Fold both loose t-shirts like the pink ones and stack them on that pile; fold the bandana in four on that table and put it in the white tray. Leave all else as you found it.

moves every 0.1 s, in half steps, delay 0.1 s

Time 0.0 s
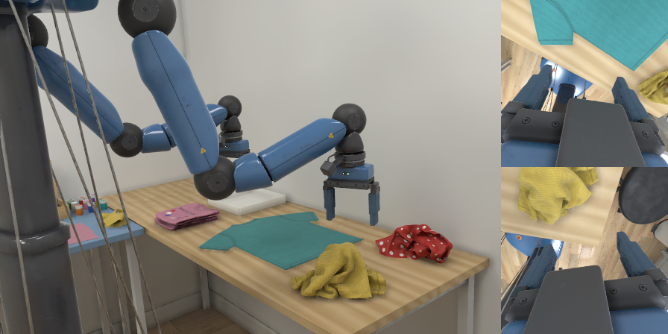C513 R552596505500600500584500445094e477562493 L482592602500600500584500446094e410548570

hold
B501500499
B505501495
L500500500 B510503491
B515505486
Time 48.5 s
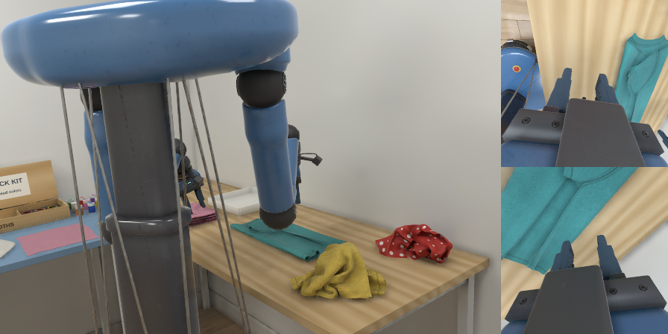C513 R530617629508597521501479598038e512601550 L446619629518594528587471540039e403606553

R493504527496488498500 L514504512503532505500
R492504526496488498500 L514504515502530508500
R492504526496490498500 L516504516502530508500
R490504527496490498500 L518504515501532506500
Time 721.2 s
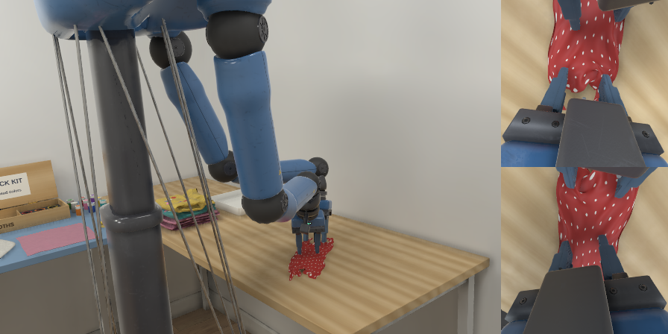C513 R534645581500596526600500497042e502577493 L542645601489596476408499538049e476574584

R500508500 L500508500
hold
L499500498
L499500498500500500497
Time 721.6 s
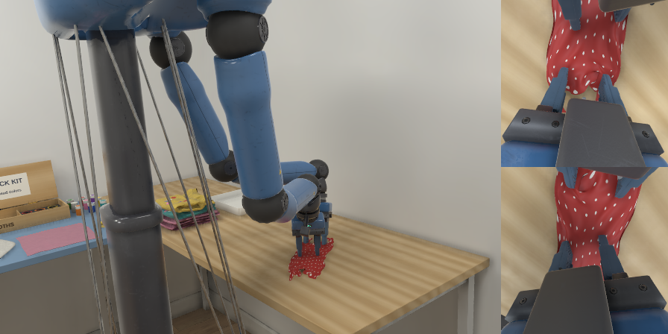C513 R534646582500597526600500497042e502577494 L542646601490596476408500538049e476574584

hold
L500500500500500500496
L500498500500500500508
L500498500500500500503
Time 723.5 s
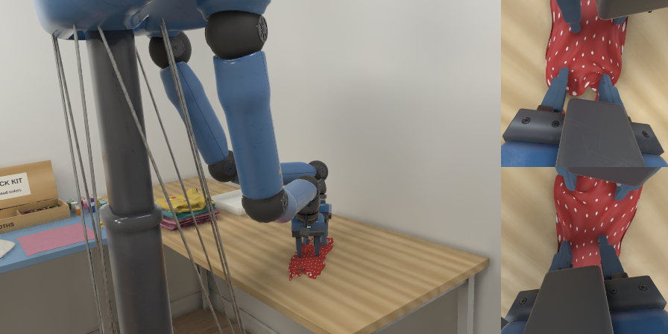C513 R534647582501596526600500497042e503577494 L542647601490596476408500538048e476574584

R500508500500508500500 L501506506
R500508500500508500505 L501506506500498500509
R500506500498508501500 L500506507500496500500
R499506498498506501504 L500506507500496500503
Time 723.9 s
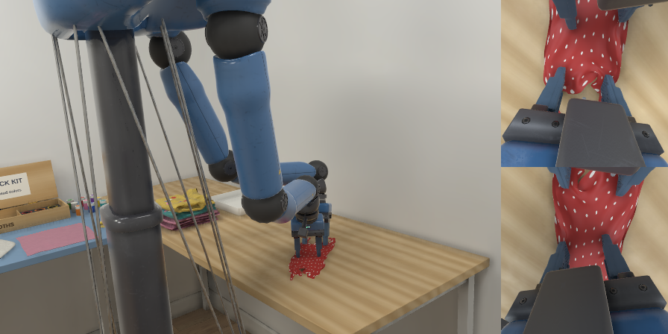C513 R534647582502596526600500492052e502577494 L542647601490597476407500537057e476574585

R500506500500506500500 L500508507
R502508499500506500504 L500508507500498500504
R501508497500506500500 L500508507
R501508497500506500504 L500508507498498501504
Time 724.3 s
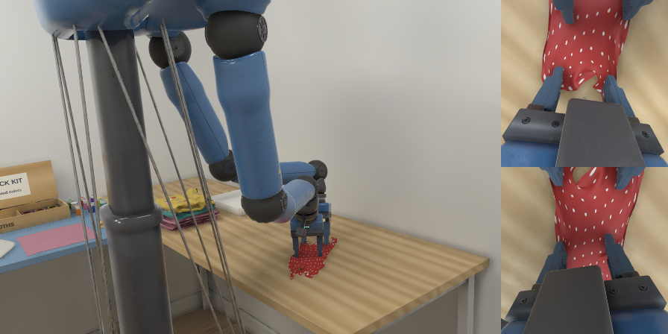C513 R534647582503596526599500488059e502577494 L542647603491597476406500535064e476573585

R500508500498506501500 L500508507
R500508500498506501504 L500508507500498500504
L500508507
R501508497500504500505 L500508507500498500503
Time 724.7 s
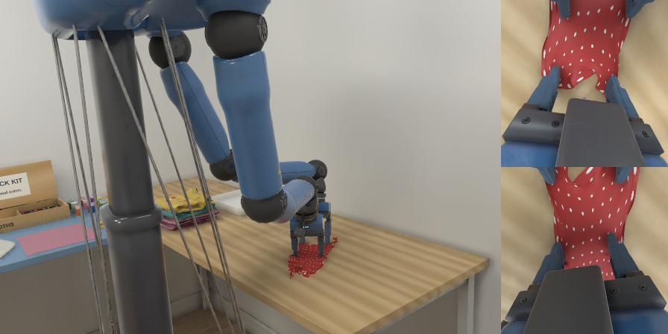C513 R534647582504596526599500484067e502577494 L542647604491596475406500534071e477573586

R501508497500506500500 L501508509500498500500
L500508507
R500510500498502501500 L500508507
R500510500498502501500
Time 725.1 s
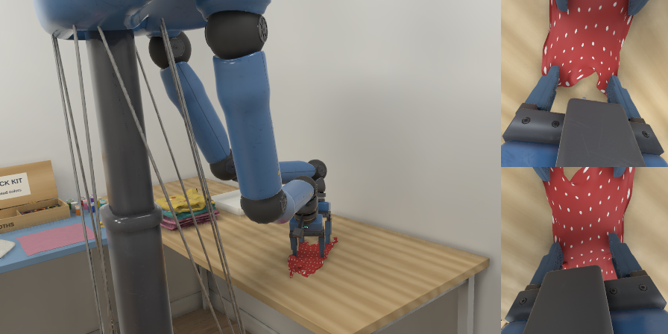C513 R534647582505596527598500481071e502577493 L542647605491597475405500533074e477573586

hold
L499508503500498500503
hold
L499508503500500500503
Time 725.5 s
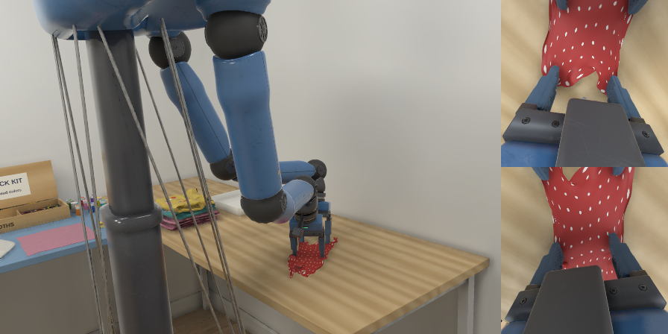C513 R534647582505596526598500480071e502577494 L542647605492597475405500532074e477573586

L499508503500500500497
hold
hold
hold
R499508498498502501500 L499508503500500500504
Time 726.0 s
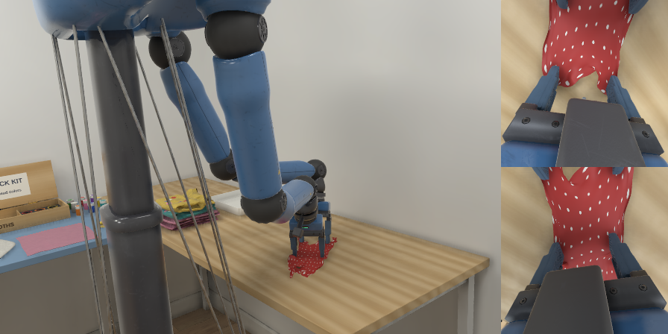C513 R534647582505596526598500480071e502577494 L542647606492597476405500532074e477573586

R501508497498502501504 L500508504500500500506
R502508499500502500500 L501508506
R502510499500504500507 L502508508498500501509
L502508508
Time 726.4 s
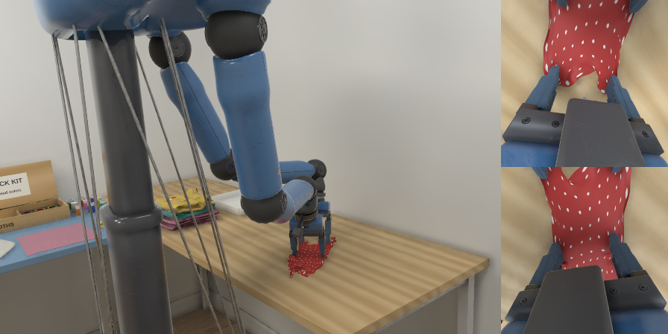C513 R534647582506596526598500479075e502577494 L542647606492597476405500532074e477573586

R501510497498502501504 L501508509500498500500
R501508497498502501500 L501508509
R501510497498504501503 L502508508500500500504
L502508508500500500500
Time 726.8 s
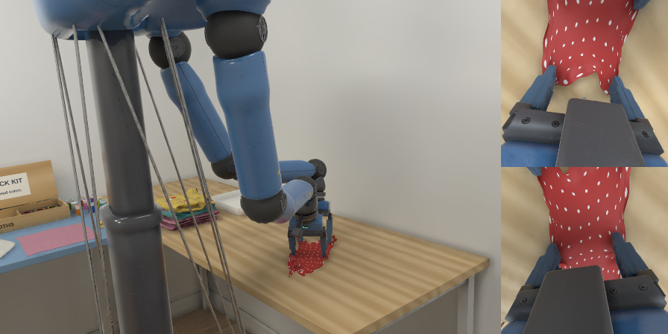C513 R534647582506596526597500478082e502577494 L543647607492596475405500531083e478572587

R501510497498502501503 L502508508
L502508508500498500500
R501510497498502501504 L503508510500498500505
L502508511
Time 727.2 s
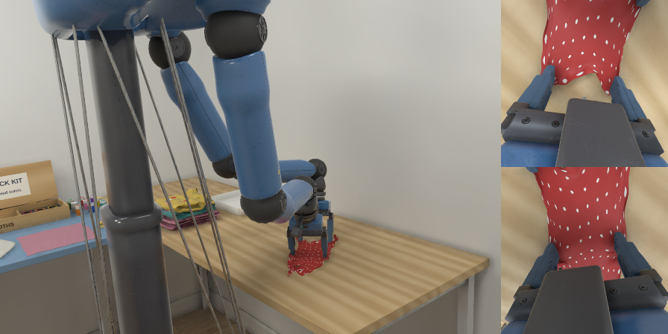C513 R534647582506596526597500476086e502577494 L543647608492596475405500531086e479572588

R501510497498502501503 L502508511
R501510497498504501500 L503510510
L502508508
L501508506
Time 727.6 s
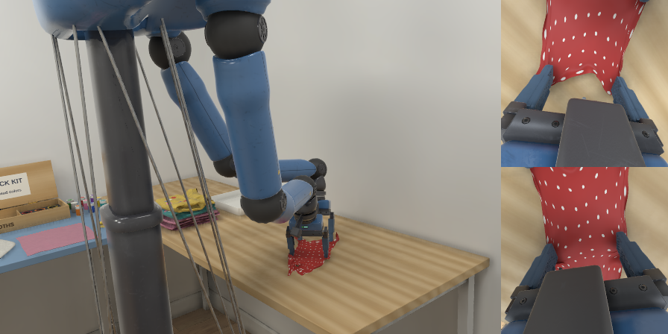C513 R535647582507596526597500474092e502577494 L543647610492596475405500530091e480571589

L501508506
hold
hold
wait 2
R500492500
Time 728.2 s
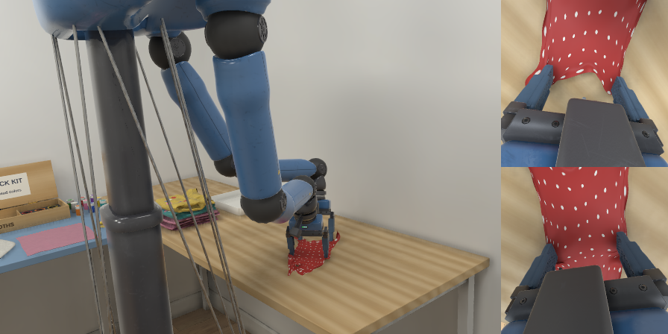C513 R535647582507596526597500474092e502577494 L544647611492596475405500530091e480571589

R500482496
R497466490500504500500
R493456481498506501483
R490464467497510502500
